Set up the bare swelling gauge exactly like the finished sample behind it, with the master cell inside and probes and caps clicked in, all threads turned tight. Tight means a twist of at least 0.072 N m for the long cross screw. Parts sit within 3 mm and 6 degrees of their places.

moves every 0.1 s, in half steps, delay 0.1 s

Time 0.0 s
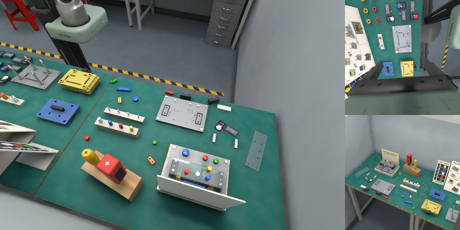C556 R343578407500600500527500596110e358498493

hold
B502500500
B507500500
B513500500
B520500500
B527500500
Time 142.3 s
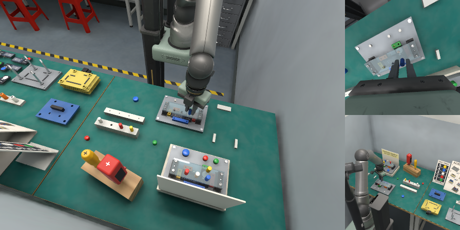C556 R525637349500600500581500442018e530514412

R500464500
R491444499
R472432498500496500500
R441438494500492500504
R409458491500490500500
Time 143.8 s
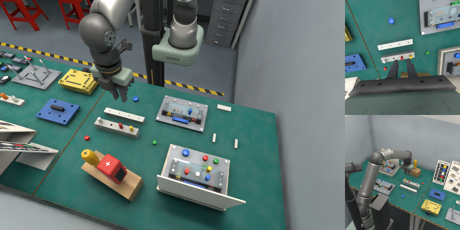C556 R458611342500600500593500465022e504514413

R412528491500490500500
R428546492499492502500
R447558493499494502500
R465562495
R477562499500498500500
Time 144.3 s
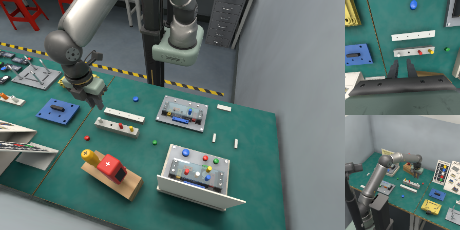C556 R438622340500600500596500472022e491525405

R484558499
R489556498
R494554498
R497548501499498502500
R499542502
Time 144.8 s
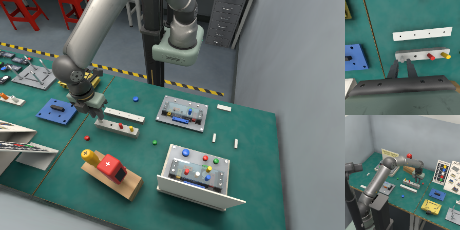C556 R435638340500600500596500473022e485533400

R500528500
hold
R500502500
hold
hold
R500500500500500500478
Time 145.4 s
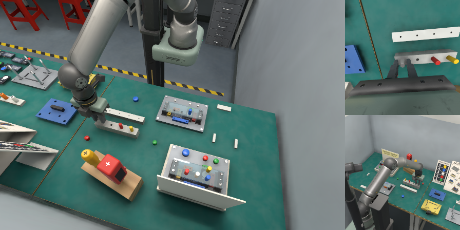C556 R435643340500600500596500473022e484536398

hold
hold
hold
R500486500
R500464500
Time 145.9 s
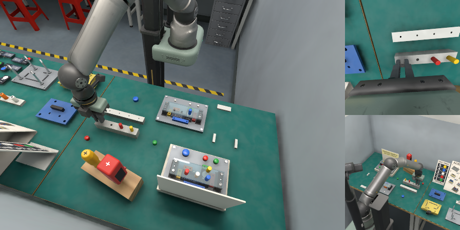C556 R435643340500600500596500473011e484536398

R500442500
R500428500
R519428504
R553444507
R584464511
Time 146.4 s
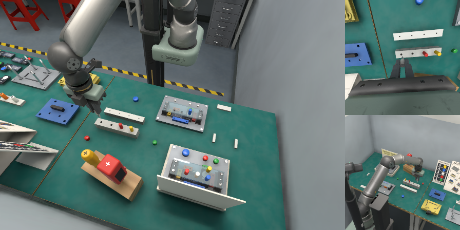C556 R438626340500600499596500473011e488528403

R604482515
R612492516e552458530
R615494516
R612494516
R614494514
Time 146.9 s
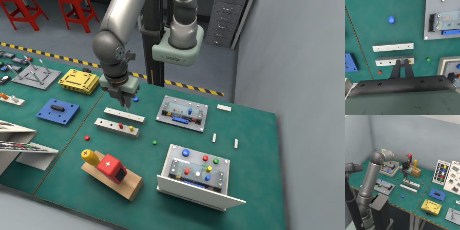C556 R467622344499600500596501473011e503516411

R614494514
R614494517
R614494517
R612494516
R608498515
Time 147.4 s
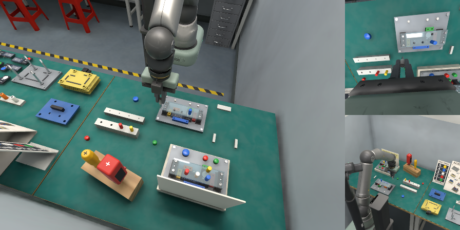C556 R499620349499600500596501473011e517509419

R600506513
R574520509
R535534505
R509542501
R500544500
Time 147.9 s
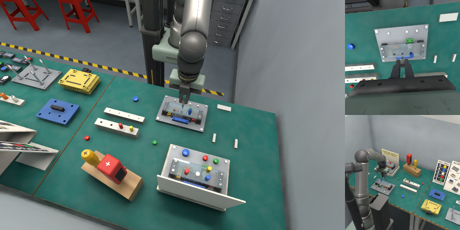C556 R518626351499600500596501473011e525508421

R500538500
R500532500
R500520500500512500500
R498512499500530500500
R500510500500540500500
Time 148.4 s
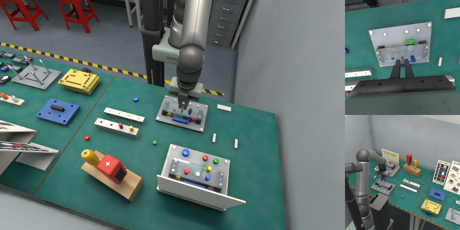C556 R518634351500600500594500467011e526511415

R500506500498544499500
R500504500498536499500
hold
Re494500498
R500498500500500500500
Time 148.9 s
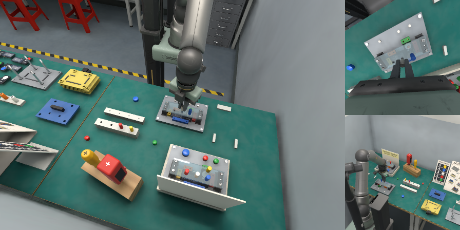C556 R518635351500600500581500442011e528512414

hold
R500500500
R500508500
R500520500
R500526500
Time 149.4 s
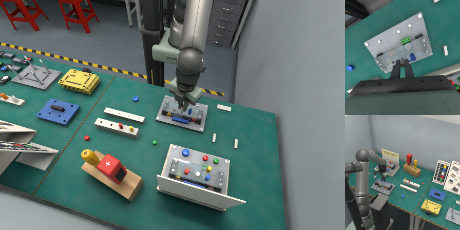C556 R518636351500600500581500442011e527512414

R500524500
R500520500
hold
R501514498
R501502498
R501496498
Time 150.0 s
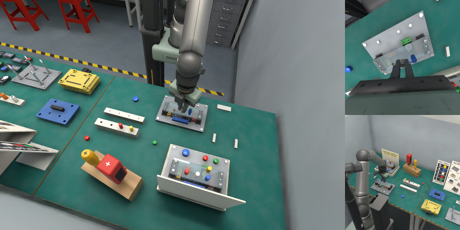C556 R518638351500600500581500442011e527513412

R500494500
hold
hold
R501494498500500500510
R501494498500500500507
R500496500
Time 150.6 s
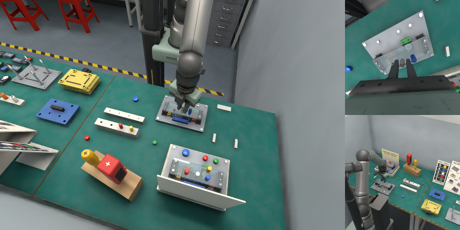C556 R518638351500600499581500442021e527513412

hold
R499490502
R500468500
R492448497
R477436494500496500500
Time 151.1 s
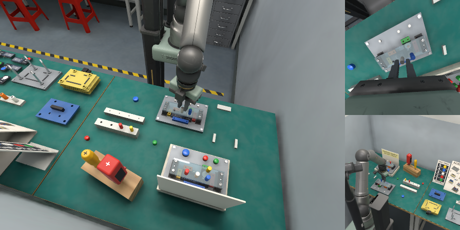C556 R517633351500600500581500442018e527511415

R451444486500492500504
R419470476500486500500
R398490469502484501500
R390494469502482501500
R390492469500482500500
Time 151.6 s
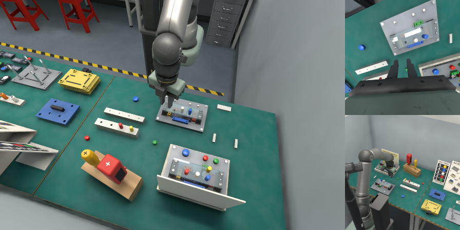C556 R498623346500600500587500451022e521510416

R390494469500482500500
R393496468500482500500
R393496468500482500500
R403510472500486500500e443536471
R421534478499488502500
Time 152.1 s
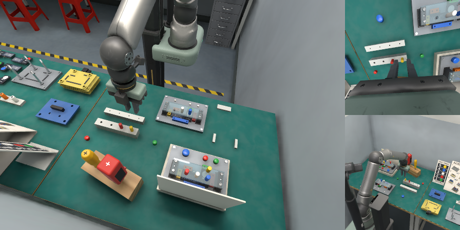C556 R468621337500600500594500467022e507518407

R444550483499490502500
R466558489
R482558495500498500500
R491554499
R497546498
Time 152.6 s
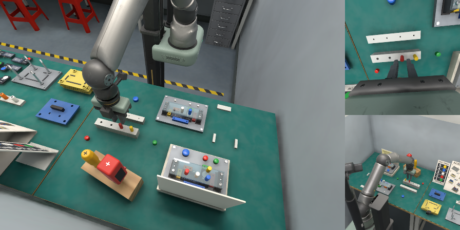C556 R457636334500600501596500473022e497528399

R498538499
R500526500
R500512500
hold
hold
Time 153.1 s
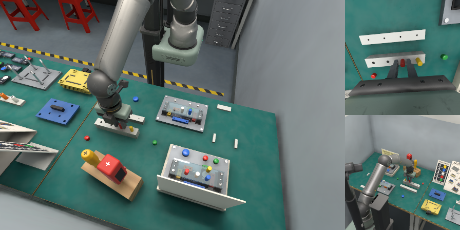C556 R456643334500600501596500473022e495532396

R500500500499500502478
hold
hold
hold
R500496500
R500476500
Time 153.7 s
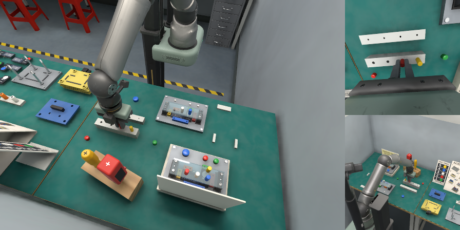C556 R456643334499600500596500473011e496532396

R500454500
R500434500
R505424503
R533434513
R564452524
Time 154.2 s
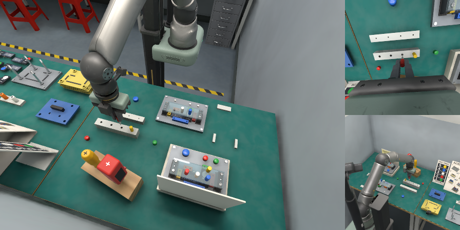C556 R457627334499600500596501473011e498526401

R587472532
R601486537501500498500
R607492539
R607492539
R606492540
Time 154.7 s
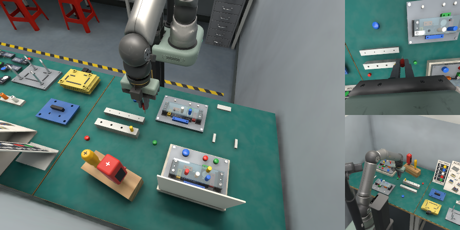C556 R483622344500600500596500473011e511514412

R606494540
R596500536
R583508530
R550526519
R517540507e497508483
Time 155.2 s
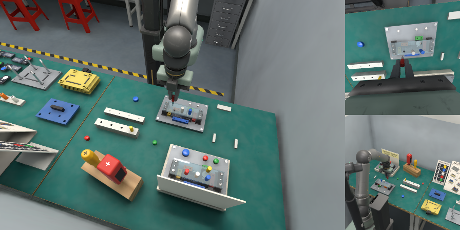C556 R509622353500600500596500473011e522507422

R500544500
R498540499
R500534500
R500526500500502500500
R500516500500518500500
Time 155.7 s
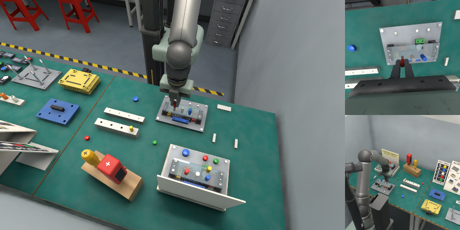C556 R510633354500600500596500472011e521510417

R500508500500536500500
R500506500500544500500
R500506500500542500500
R500502500500526500500
hold
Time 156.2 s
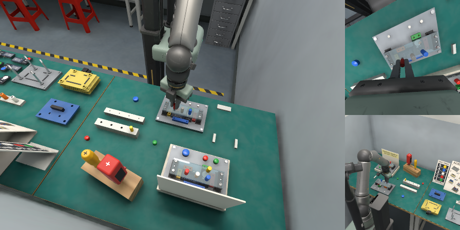C556 R510635354500600500582500443011e524511414

hold
hold
R500514500
R500526500
R500528500
R500520500
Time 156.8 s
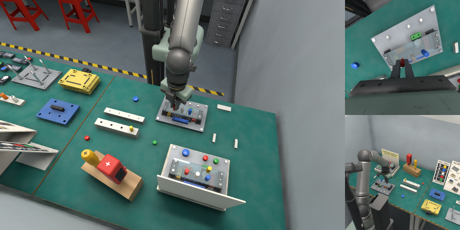C556 R510638354500600500581500442011e524513413

R500520500
R500518500500500500500
R500508500
R500498500
R500496500
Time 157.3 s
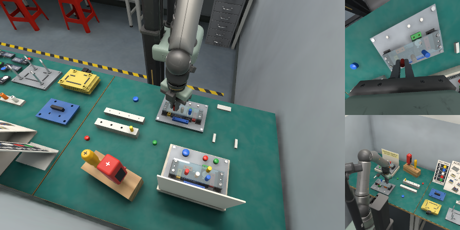C556 R510638354500600500581500442011e524513413

hold
hold
R500494500500502500510
R500494500500500500507
R500496500500500500500
hold
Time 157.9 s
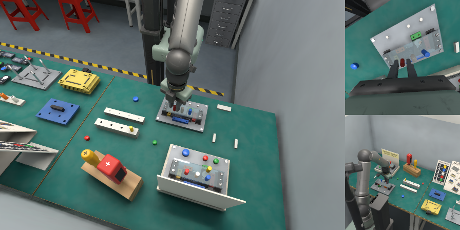C556 R510638354500600500581500442021e524512413

R501488498
R500464500
R491448496500498500500
R473442486500494500500
R447456471500488500504
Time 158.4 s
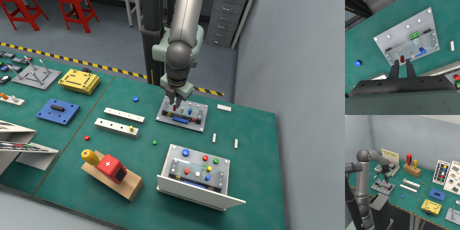C556 R509631353500600500582500442018e524510417

R418482456500480500500
R401502447502476501500
R396506443500476500500
R400508444500476500500
R400510444500476500500
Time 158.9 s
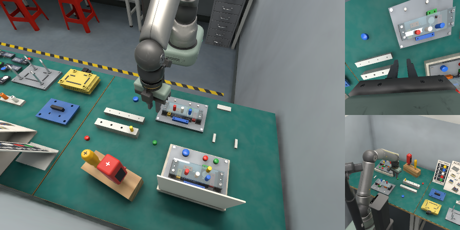C556 R487626341500600500591500458022e514515410

R415522454499480502500
R441542469499488502500
R471554483499492502500
R488554492
R497544498e485518487
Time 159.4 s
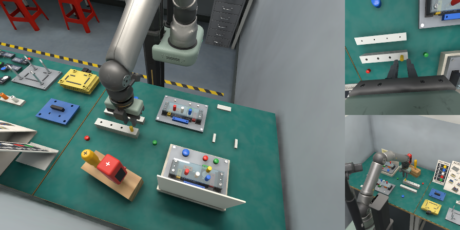C556 R468634331500600501596500473022e503527398

R498538499e485516490
R499526502e493512493
R502512501e499504497
Re501500498
hold
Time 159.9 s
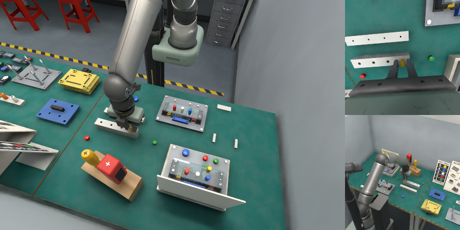C556 R467643331499600500596501473022e500531396

hold
R500500500500500500478
hold
hold
hold
R500486500
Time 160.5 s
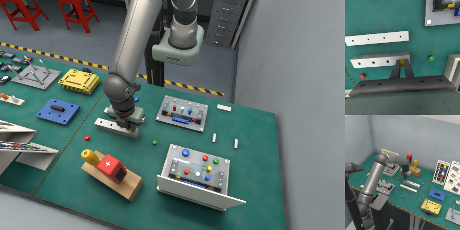C556 R467643330499600500596501473011e501531396

R500464500
R500440500
R500422500
R520426509
R558444525
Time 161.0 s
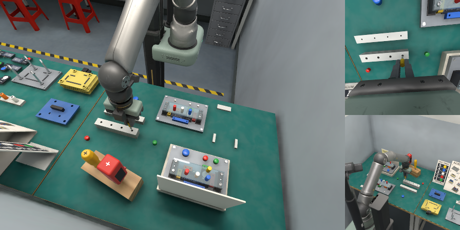C556 R467631331499600500596501473011e502525400

R589466536
R604482542501500498500
R608492544
R609492545
R611492547
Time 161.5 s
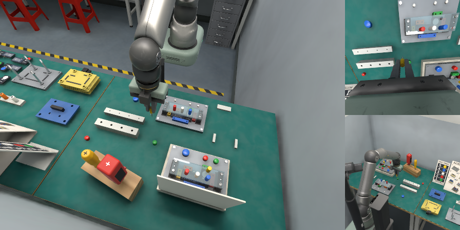C556 R490622340500600500596500473011e515513412

R611492547
R609492545
R608496544
R586512534
R547536520
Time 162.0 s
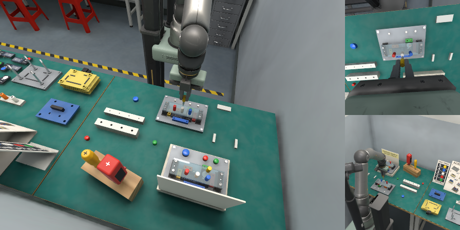C556 R521620353500600500596500473011e526506424

R519548508
R506548502
R501540498
R498532499
R499522502500510500500
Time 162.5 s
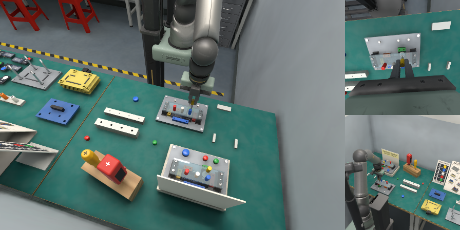C556 R527631355500600500596500473011e529509419

R499512502500528500500
R500510500500542500500
R501506498500546500500e507502497
R500504500499534502500
R500502500498516499500
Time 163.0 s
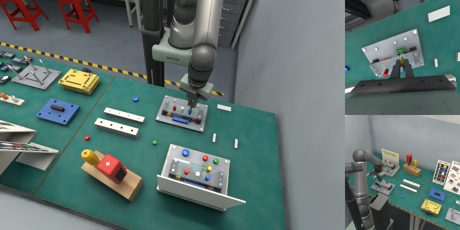C556 R527635355500600500585500448011e531510417

hold
R500500500500500500500
hold
hold
R500512500
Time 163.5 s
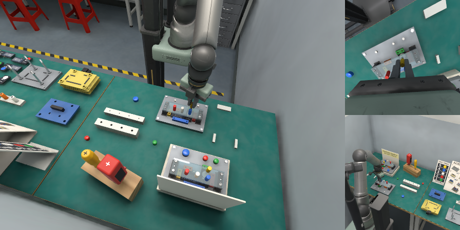C556 R527635355500600500581500442011e531510417

R500524500
R500528500
R500522500
hold
hold
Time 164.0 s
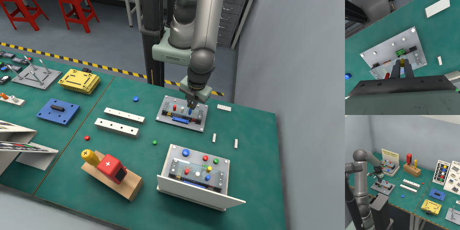C556 R527638356500600500581500442011e531512415

R501508498
R501498498
R501496498
hold
hold
R501494498500500500510
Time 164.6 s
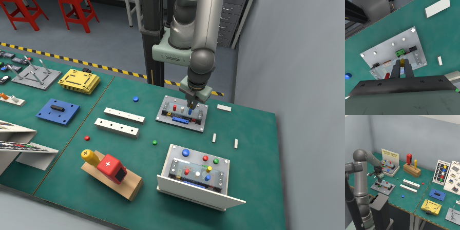C556 R527638356500600500581500442011e531512415

R501494498500500500507
R500496500
hold
R500488500
R500466500
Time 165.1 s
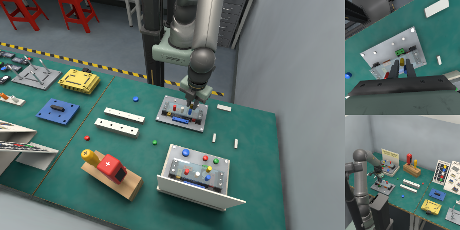C556 R527637355500600500581500442018e531511416

R491450503
R474442509
R447462517500498500517
R419502527500496500500
R401530532500496500500
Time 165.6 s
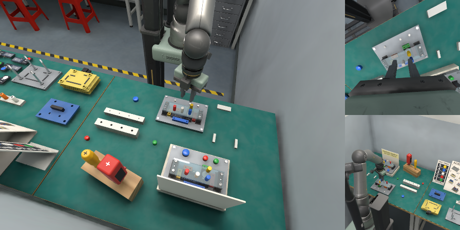C556 R519626358500600499582500443035e528506424

R396538536502496501500
R396538536502496501500
R397538534500496500500
R396536536500496500500
R396536536500496500500
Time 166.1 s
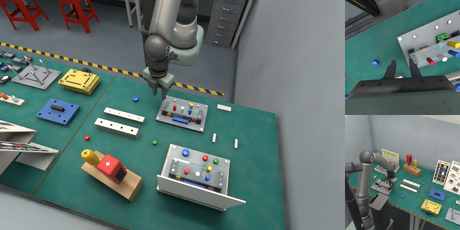C556 R490636368500600500584500446035e517508420

R397536534500496500500e435518485
R401536532499496502500e434520487
R422534526
R455534516
R480526508
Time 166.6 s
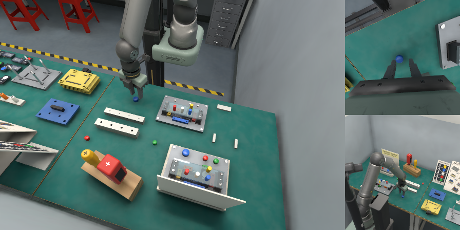C556 R466646376500600500586500448035e501513416

R493512503
R498502499500498500500
hold
hold
hold
R501516498
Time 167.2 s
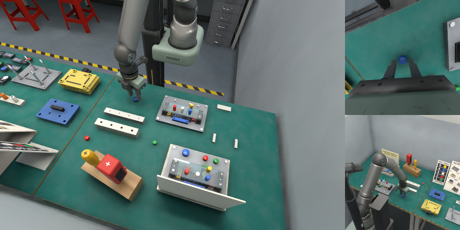C556 R464649376500600500586500449035e498515414

R501530498
R501524498
hold
hold
hold
